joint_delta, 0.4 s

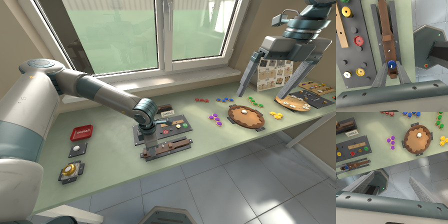R joints 124 51 -94 110 -62 104 -119, 501 -286 321, 0 0 -100, 0 -100 0, 128. L joints 99 31 -108 135 -94 76 36, 413 111 25, 0 0 -100, -92 -40 0, 32. Torso joints 569. Camera 138 7 540, 73 7 -67, 9 -100 0

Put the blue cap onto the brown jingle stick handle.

L498499499498497500500510
